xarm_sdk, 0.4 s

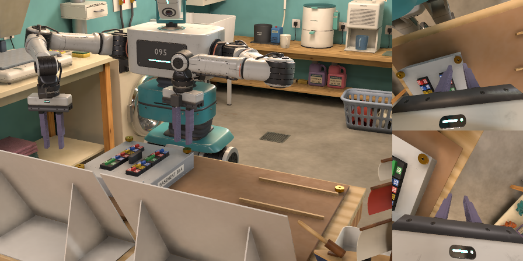R 508 -192 111, 0 0 -100, 37 -93 0, 37. L 304 171 123, 0 -1 -100, 12 99 -1, 34. Base. Camera 1746 979 749, -83 -44 -34, -46 89 -1
right.set_servo_cartesian([508.0, -191.6, 111.2, 179.8, -0.1, 21.4])
right.set_gripper_position(243)
left.set_servo_cartesian([304.0, 171.4, 122.5, -179.7, 0.1, 173.4])
left.set_gripper_position(224)
base.move(0.0, 0.0, 0.0)

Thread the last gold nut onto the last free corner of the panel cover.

right.set_servo_cartesian([508.1, -191.6, 111.3, 179.7, -0.1, 21.4])
left.set_servo_cartesian([301.8, 271.7, 122.5, -180.2, -0.1, 213.4])
left.set_gripper_position(277)
